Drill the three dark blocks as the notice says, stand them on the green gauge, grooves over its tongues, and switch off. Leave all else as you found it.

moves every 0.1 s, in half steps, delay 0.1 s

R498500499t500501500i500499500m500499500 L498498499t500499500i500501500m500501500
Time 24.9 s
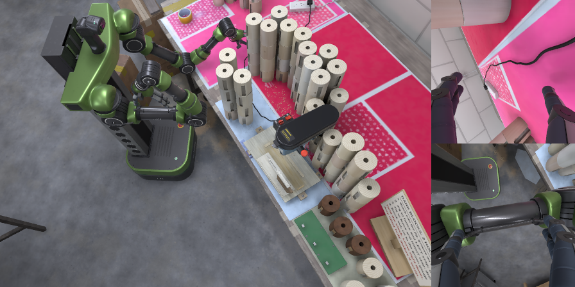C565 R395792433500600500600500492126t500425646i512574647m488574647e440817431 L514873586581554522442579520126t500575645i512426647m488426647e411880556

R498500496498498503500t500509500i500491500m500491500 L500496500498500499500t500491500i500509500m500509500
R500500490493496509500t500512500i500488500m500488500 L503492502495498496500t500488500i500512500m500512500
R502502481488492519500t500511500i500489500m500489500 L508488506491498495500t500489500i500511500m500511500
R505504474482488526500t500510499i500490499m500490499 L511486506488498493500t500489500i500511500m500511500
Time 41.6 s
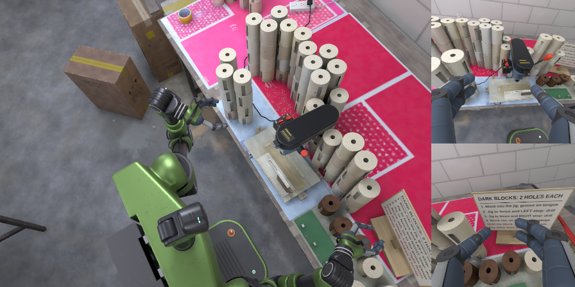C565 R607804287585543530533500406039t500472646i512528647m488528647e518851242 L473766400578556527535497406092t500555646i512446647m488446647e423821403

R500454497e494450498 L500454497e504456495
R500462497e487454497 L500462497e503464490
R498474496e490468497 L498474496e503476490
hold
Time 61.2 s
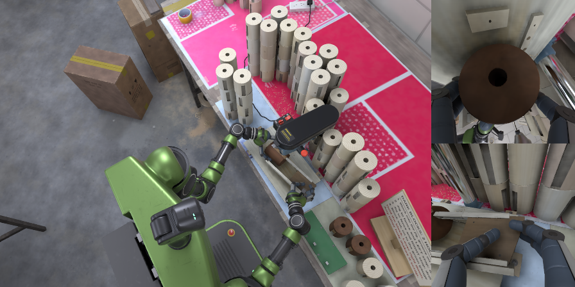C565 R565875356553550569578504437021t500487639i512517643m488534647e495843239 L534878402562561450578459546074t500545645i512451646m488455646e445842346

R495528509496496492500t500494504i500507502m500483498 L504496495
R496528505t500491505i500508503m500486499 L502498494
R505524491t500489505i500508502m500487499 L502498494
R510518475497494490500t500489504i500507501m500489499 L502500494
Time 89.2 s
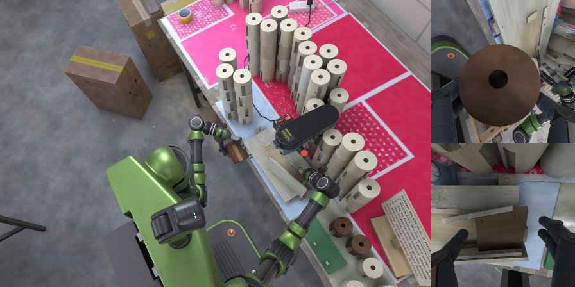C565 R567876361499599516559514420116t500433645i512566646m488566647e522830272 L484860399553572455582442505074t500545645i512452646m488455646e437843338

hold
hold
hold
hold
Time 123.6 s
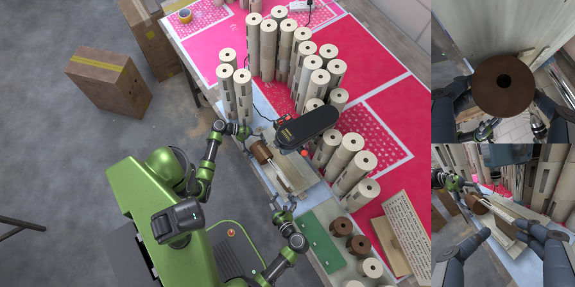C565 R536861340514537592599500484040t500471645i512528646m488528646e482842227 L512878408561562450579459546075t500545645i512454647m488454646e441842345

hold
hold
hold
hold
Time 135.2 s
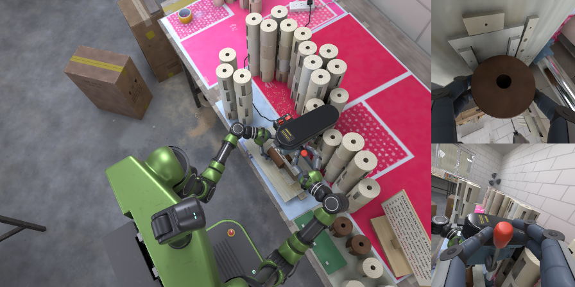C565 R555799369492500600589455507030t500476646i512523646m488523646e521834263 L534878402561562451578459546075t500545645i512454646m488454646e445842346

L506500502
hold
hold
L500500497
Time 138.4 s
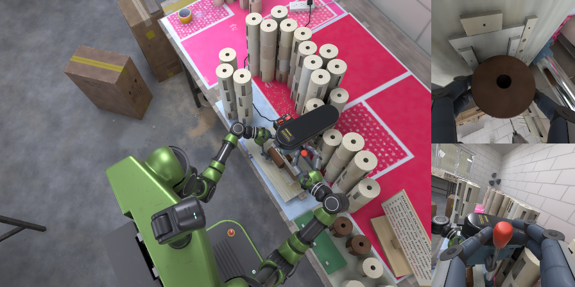C565 R555799369492500600589455507030t500476646i512523646m488523646e521834263 L535878402561562451579459546075t500545645i512454646m488454646e445842346

hold
hold
hold
hold
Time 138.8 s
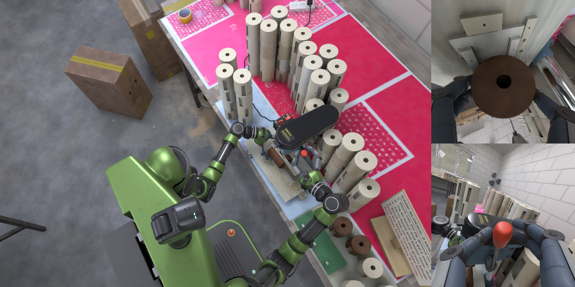C565 R555799369492500600589455507030t500476646i512523646m488523646e521834263 L535878402561562451579459546075t500545645i512454646m488454646e445842346

hold
hold
hold
hold
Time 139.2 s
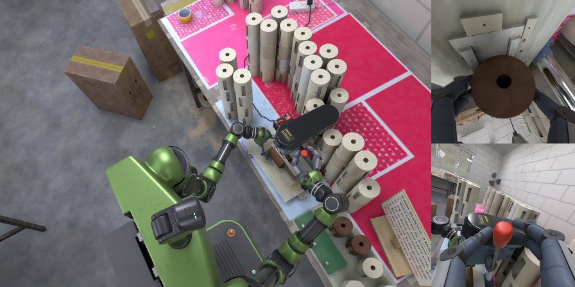C565 R555799369492500600589455507030t500476646i512523646m488523646e521834263 L535878402561562451579459546075t500545645i512454646m488454646e445842346

hold
hold
hold
hold
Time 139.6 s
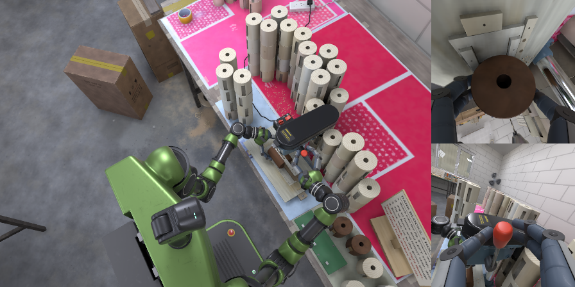C565 R555799369492500600589455507030t500476646i512523646m488523646e521834263 L535878402561562451579459546075t500545645i512454646m488454646e445842346

hold
hold
hold
hold
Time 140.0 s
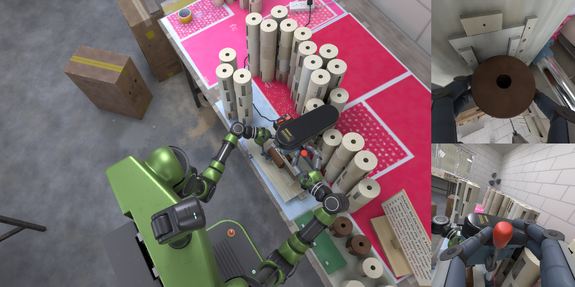C565 R555799369492500600589455507030t500476646i512523646m488523646e521834263 L535878402561562451579459546075t500545645i512454646m488454646e445842346

hold
hold
hold
hold
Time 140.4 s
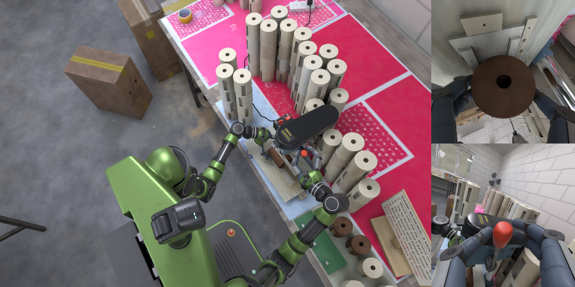C565 R555799369492500600589455507030t500476646i512523646m488523646e521834263 L535878402561562451579459546075t500545645i512454646m488454646e445842346

hold
hold
hold
hold
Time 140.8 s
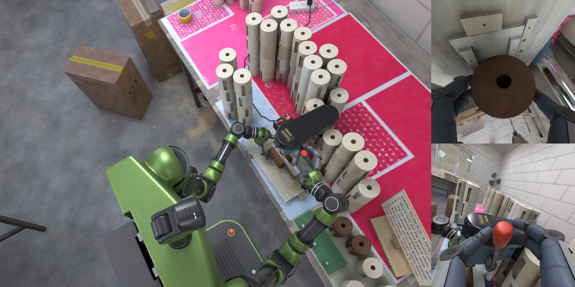C565 R555799369492500600589455507030t500476646i512523646m488523646e521834263 L535878402561562451579459546075t500545645i512454646m488454646e445842346

hold
R486504492502500491500
R472512483502500481500 L498500499
R455524473502500471500
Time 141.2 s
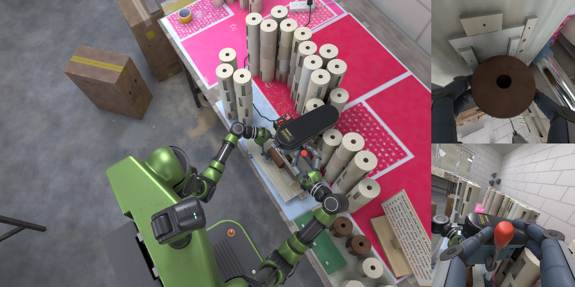C565 R554799368492500600588452507030t500476646i512523646m488523646e521834263 L535878402561562451579459546075t500545645i512454646m488454646e445842346

R445532467504500462500
R440542463503498457500
R440550463503498454500i500498500
R443558465504500452500
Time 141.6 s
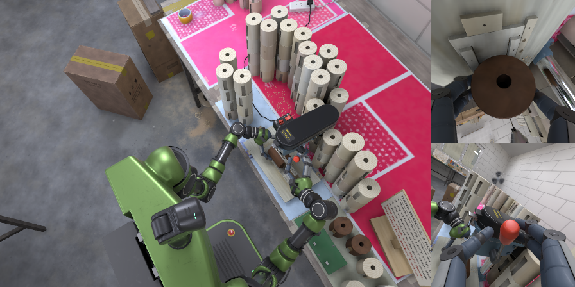C565 R545805363491500600575434506031t500476646i512525647m488523647e513838257 L534878402561562451579459546075t500545645i512454646m488454646e445842346

R448566469504500452500i500497499
R454572471504500452500i500497499 Lt500468495i500527496
R460574473504500452500i500497499m500498500
R469574478503500457500
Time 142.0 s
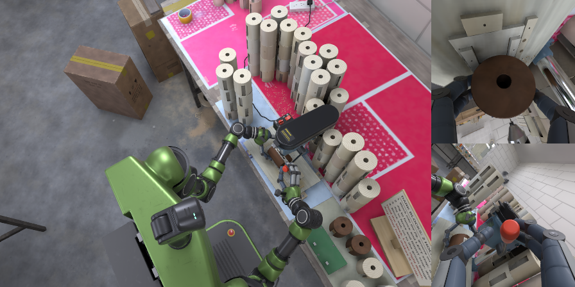C565 R537817358491500600553415504031t500476646i512524647m488525647e502842247 L534878402561562451579459546075t500545645i512454646m488454646e445842346

R475570483502500458500
R483564489503500464500m500496499
R488558493502500468500
R494556495502500471500i500498500m500495499
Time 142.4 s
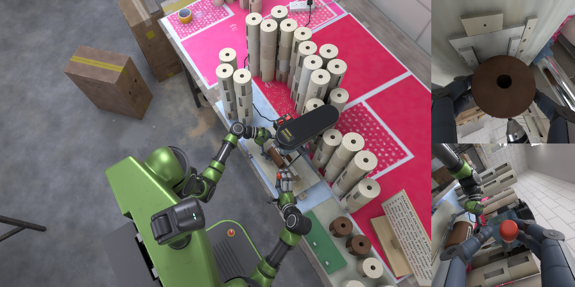C565 R533829356491499600531405502031t500476646i512523646m488526647e493843238 L534878402561562451579459546075t500546645i512454646m488454646e445842346

R495556496501500473500
R500558497501500473500m500491498
R501558498501500473500m500489498
R504558501499500472500i500495499m500488497
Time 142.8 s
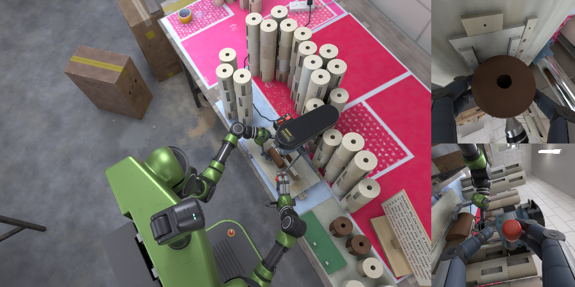C565 R532838355491499600514401500034t500476646i512525647m488529648e490843234 L534878402561562451579459546075t500546645i512454646m488454646e445842346

R506558502501500473500m500486497
R508552503501500476500i500495498m500485496
R508544503502502478500m500484496
R506530502m500483496
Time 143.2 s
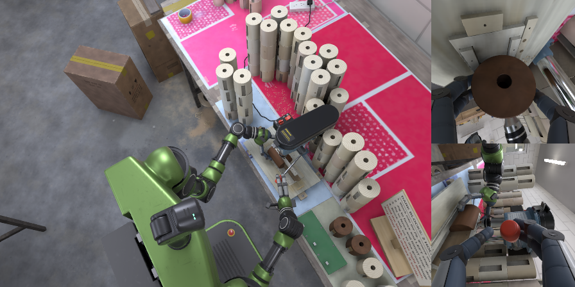C565 R533846356491499600499400499033t500476646i512523647m488529648e488843231 L534878402561562451579459546075t500546645i512454646m488454646e445842346

Rm500482495
R501514498497500500500m500479495
R501510498m500477494
R498498496495500509500i500493499m500475494
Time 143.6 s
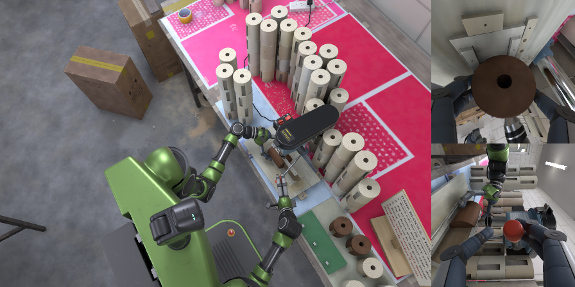C565 R534848356491499600492400498036t500476646i512526647m488532648e488843231 L534878402561562451579459546075t500546645i512454646m488454646e445842347

R495484496496500518500i500492499m500473493
R492462494496500528500m500473492
R491446493496500535500i500495499m500475492
R492430491495500542500i500501500m500480492
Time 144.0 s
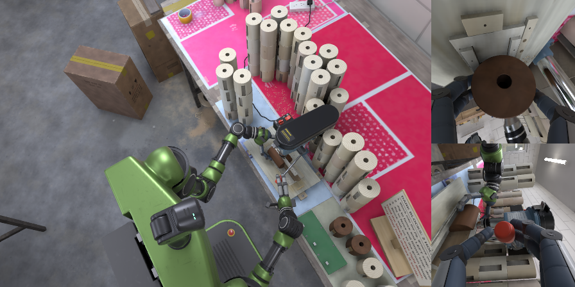C565 R533844356491500600502400500026t500476646i512519646m488519646e488843231 L534878402561562451579459546075t500546645i512454646m488454646e445842346

R497420495495500545500i500504501
R503416500497500546500m500493497
R508416503497500546500t500502499m500496498
R515418507497500546500i500502500m500499499
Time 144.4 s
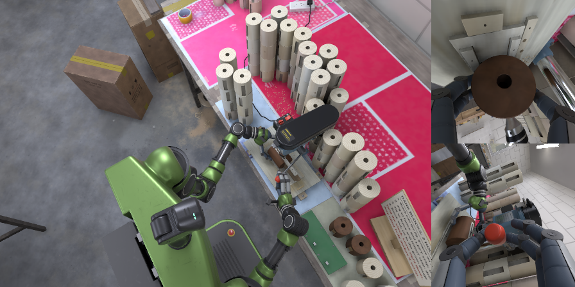C565 R533831356492500600527404503025t500474646i512521647m488510643e491843236 L534878402561562451579459546075t500546645i512454646m488454646e445842346

R521420509497500546500m500501500
R527424514497500543500t500502500m500503501
R530428516497498543500t500501500m500504502
R534436519496498540500m500505502
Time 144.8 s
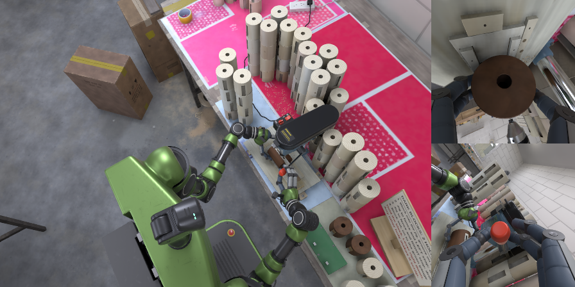C565 R537817358492500600552415504025t500476645i512523647m488515644e499843244 L534878402561562451579459546075t500546645i512454646m488454646e445842346

R534444519499500537500t500499500m500504501 L501500496
R529454515499500530500m500504501 L507500488
R521466512500500523500 L516500477
R513480506m500501500 L522500469
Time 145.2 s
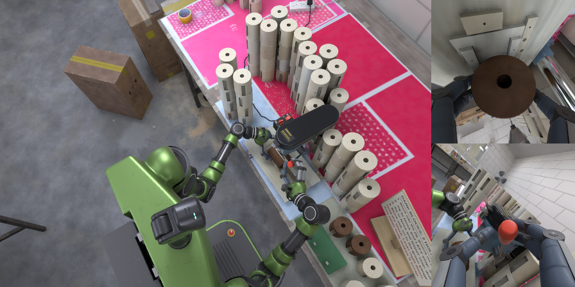C565 R542808361491500600569428506029t500476645i512523647m488522646e507840253 L535878402561562451579459546075t500546645i512454646m488454646e445842346

R507490501499500507500m500501500 L523500465
L520500468
R500498497500500500500 L518500471
Ri500499500 L510500480
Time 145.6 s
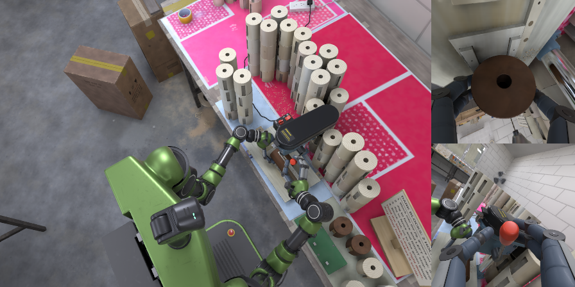C565 R544806362491500600572431506031t500476645i512524647m488524647e510839255 L538878397561562451579459546075t500546645i512454646m488454646e444842344

Rm500499500 L503500487
hold
Ri500498500
hold
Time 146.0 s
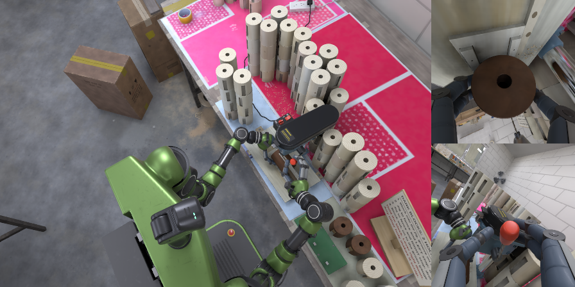C565 R544806362491500600572431506031t500476645i512524647m488524647e510839255 L539878396561562451579459546075t500546645i512454646m488454646e444842342

hold
Ri500498499m500498500
hold
Ri500497499
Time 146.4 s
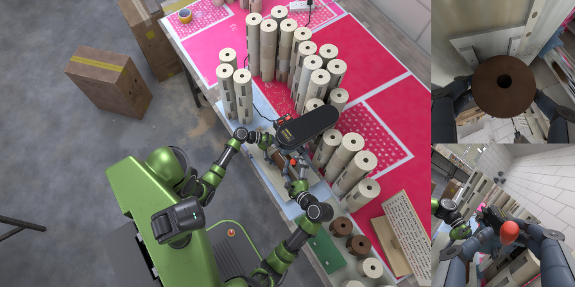C565 R544806362491500600572431506031t500476645i512524647m488523647e510839255 L539878396561562451579459546075t500546645i512454646m488454646e444842342

hold
hold
hold
hold
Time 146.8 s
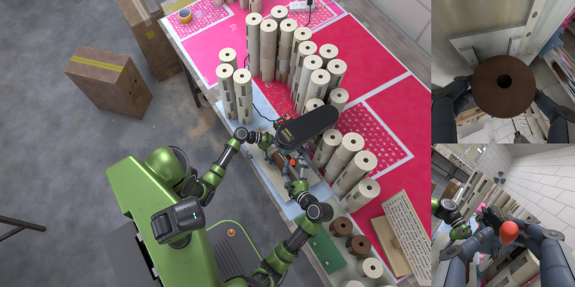C565 R544806362491500600572431506030t500476645i512523647m488523647e510839255 L539878396561562451579459546075t500546645i512454646m488454646e444842342

Rm500499499
hold
hold
hold
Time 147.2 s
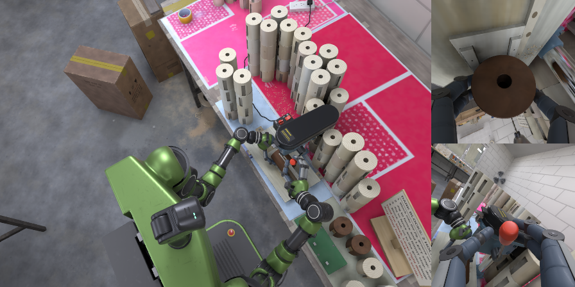C565 R544806362491500600572431506030t500476645i512523647m488523646e510839255 L539878396561562451579459546075t500546645i512454646m488454646e444842342

hold
hold
hold
Rm500499500
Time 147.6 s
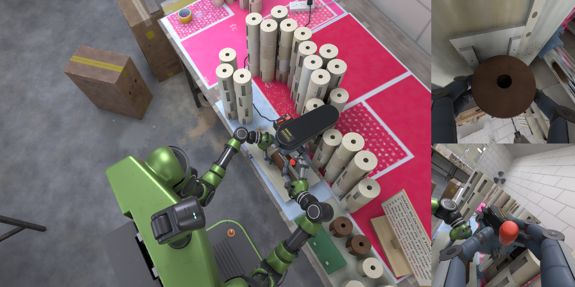C565 R544806362491500600572431506030t500476645i512523647m488523646e510839255 L539878396561562451579459546075t500546645i512454646m488454646e444842342

Ri500499499
hold
hold
Ri500499500
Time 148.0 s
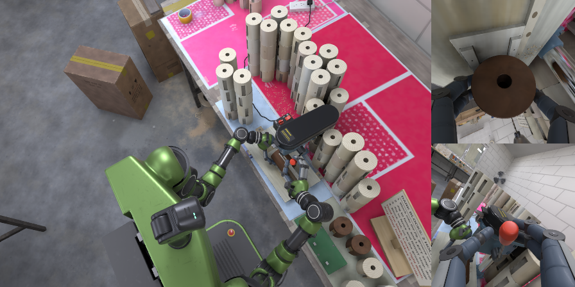C565 R544806362491500600572431506030t500476645i512523646m488523646e510839255 L539878396561562451579459546075t500546645i512454646m488454646e444842342

hold
hold
hold
Rm500500501
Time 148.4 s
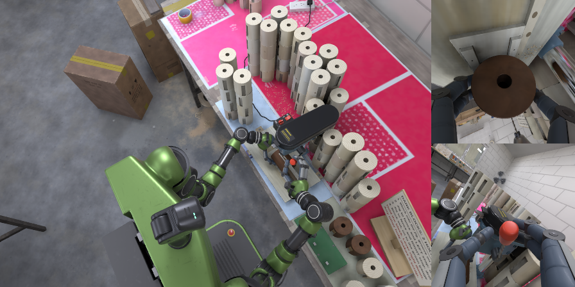C565 R544806362491500600572431506030t500476645i512523646m488523646e510839255 L539878396561562451579459546075t500546645i512454646m488454646e444842342

hold
hold
Ri500498500m500499500
Rm500500499
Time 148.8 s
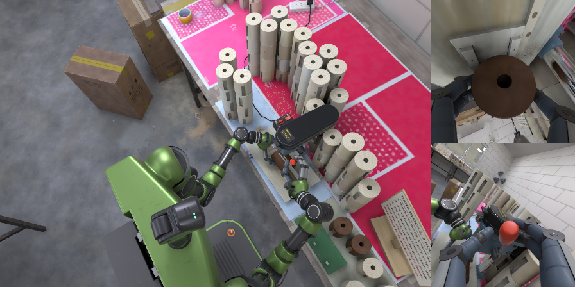C565 R544806362491500600572431506031t500476645i512523647m488523647e510839255 L539878396561562451579459546075t500546645i512454646m488454646e444842342

hold
hold
hold
hold
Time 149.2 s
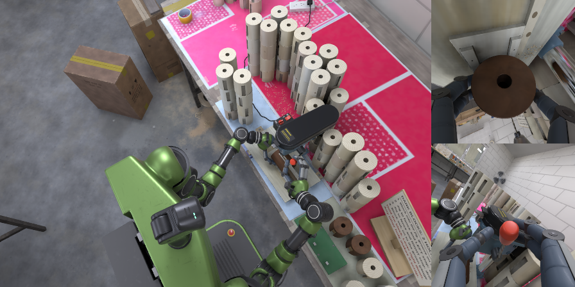C565 R544806362491500600572431506031t500476645i512523647m488524647e510839255 L539878396561562451579459546075t500546645i512454646m488454646e444842342

hold
Ri500498499
hold
R495504493501500496500
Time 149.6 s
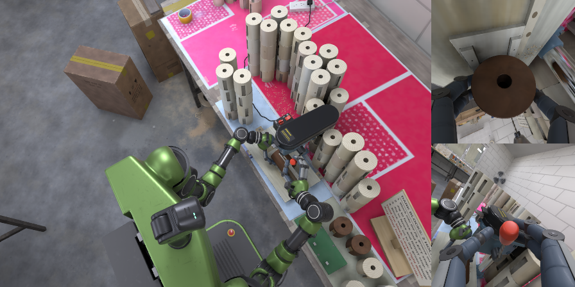C565 R544806362491500600572431506031t500476645i512523647m488524647e510839255 L539878396561562451579459546075t500546645i512454646m488454646e444842342

R486516489501500488500
R475530483502500478500
R466546478502500468500
R461558475504500460500m500499500
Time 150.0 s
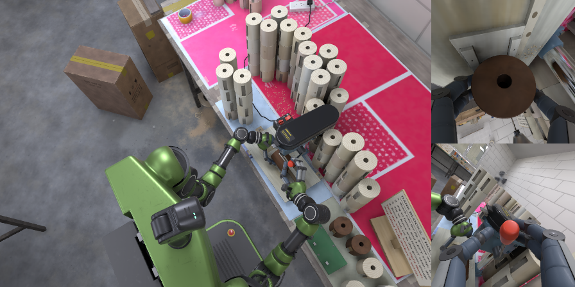C565 R541810361491500600566425506031t500476645i512523647m488524647e508840253 L539878396561562451579459546075t500546645i512454646m488454646e444842342

R460568473505500455500
R465572477505500455500
R472572481503500457500m500498500
R478568485503500461500i500498500
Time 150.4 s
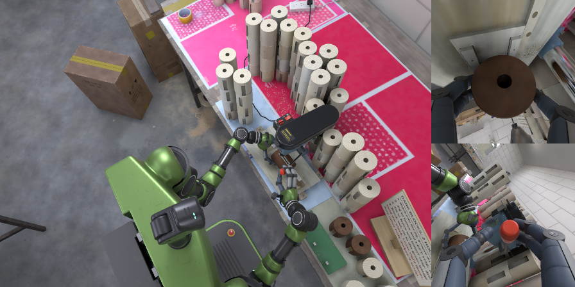C565 R535821357491500600544410504031t500476645i512523646m488525647e498843243 L538878396561562451579459546075t500546645i512454646m488454646e444842342

R486562489503500467500m500496499
R491556493502500471500
R495554493502500471500m500495499
R497556495502500471500
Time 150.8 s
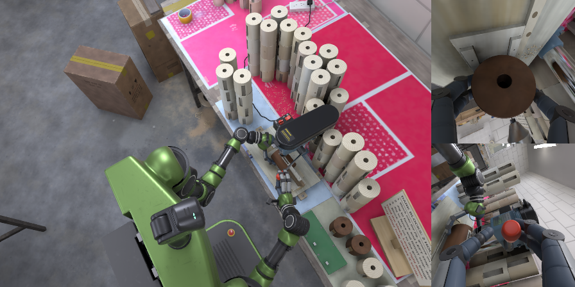C565 R532832356491499600525403502033t500476645i512524647m488528647e492843236 L538878396561562451579459546075t500546645i512454646m488454646e444842342

R500558497502500471500m500490498
R503558500501500473500m500488498
R507558501501500473500m500487497
R509556502501502473500i500496499m500486497
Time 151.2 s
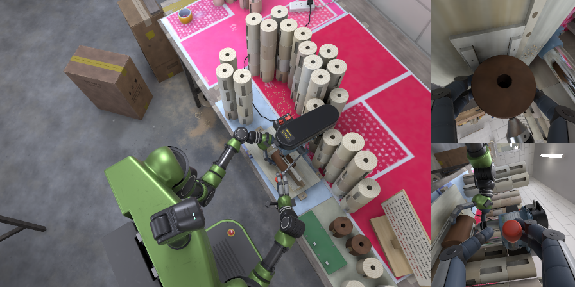C565 R532841356491499600507400500034t500476645i512524647m488530648e489843233 L538878396561562451579458546075t500546645i512454646m488454646e444842342

R509550502500502477500m500484496
R507540501501502483500m500483496
R506524499m500482495
R503516500498500496500i500497499m500480495
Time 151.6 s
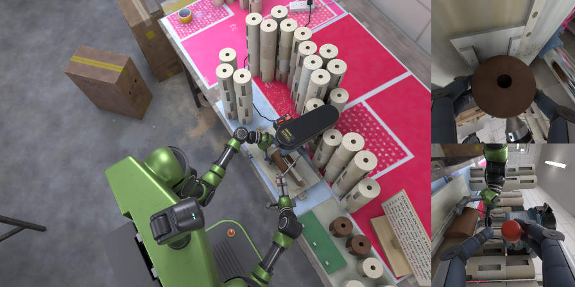C565 R534848356491499600493400498035t500476645i512524647m488531648e488843231 L538878395561562451579459546075t500546645i512454646m488454646e444842342

R501512498m500478494
Ri500494498m500475494
Rm500474493
Ri500493498m500472492
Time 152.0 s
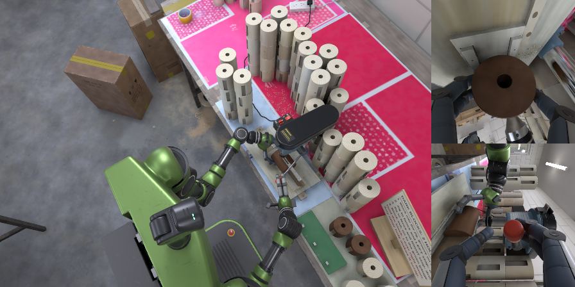C565 R534848357491499600491400498036t500476645i512525647m488532648e488843231 L538878395561562451578459546075t500546645i512454646m488455646e444842342

Rm500471492
Ri500493498m500470491
Rm500468490
R500504497497500508500i500493498m500467489
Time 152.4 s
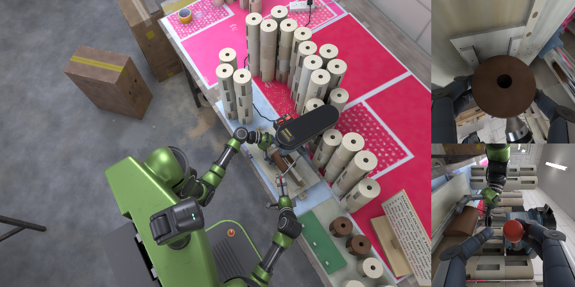C565 R534848357491499600491400498035t500476645i512524647m488531648e488843231 L538878395561562451578459546075t500546645i512454646m488455646e444842342

R497490495496500515500i500492498m500466489
R493472492495500526500m500466488
R490454490496500535500m500468488
R492436491495500542500i500501500
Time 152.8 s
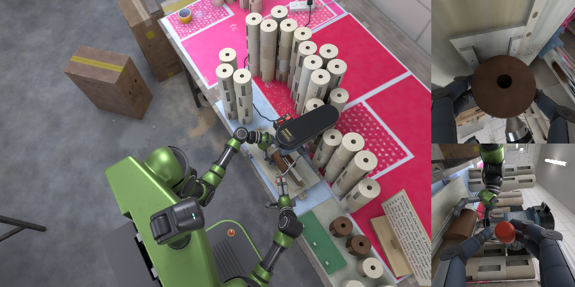C565 R533844357491500600500400500026t500476645i512518645m488519646e488843231 L538878396561562451579459546075t500546645i512454646m488454646e444842342

R495424491495500545500i500505501m500480490
R501416496497500546500i500506502m500488493
R507416498497500546500m500492495
R513416503497500546500t500504500m500495497
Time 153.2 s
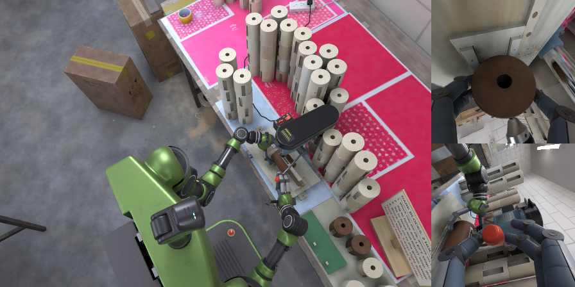C565 R533832356491500600525403502025t500473646i512522646m488507642e491843235 L538878396561562451579459546075t500546645i512454646m488454646e444842342

R519418508496500548500t500505499m500498499
R526420513497500546500m500501500
R532424515497500546500t500504499m500503501
R538428520497498546500m500505502
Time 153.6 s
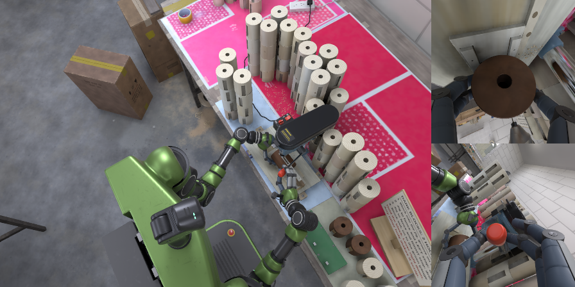C565 R536818358492500600551414504024t500476645i512523647m488510642e498843244 L538878396561562451579459546075t500546645i512454646m488454646e444842342

R544434522497498546500m500506502
R549438526497500543500t500501500m500506502 L496498502
R552444528497500543500t500499501m500505502 L488496516
R553452529497500543500t500493500i500505500m500510501 L477494535502500501500
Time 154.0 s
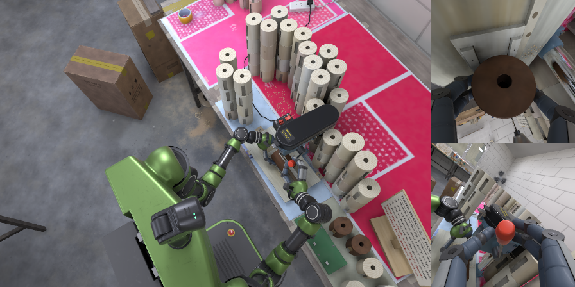C565 R544807362491500600572431506026t500478645i512523647m488519645e509840254 L538878396561562451579459546075t500546645i512454646m488455646e444842342

R553458529496500540500t500493500m500510501 L468494554504500501500
R546468526498500534500m500510500 L463492563506500502500
R536476518499500527500i500502499m500504500 L460492567506500502500
R523486510499500517500m500501500 L466492552
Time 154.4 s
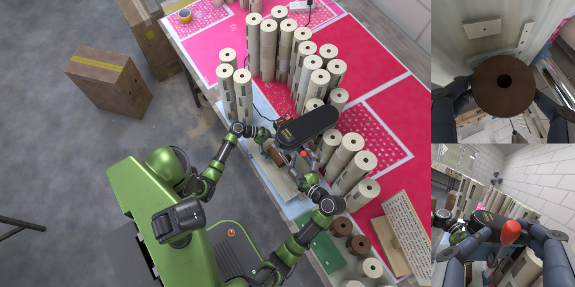C565 R553800368491500600586450508040t500471645i512528647m488529646e519835261 L533878405561564452579459545075t500546645i512454646m488454646e445842346

R512492504m500498500 L479494530
hold
Ri500499500
L498498499
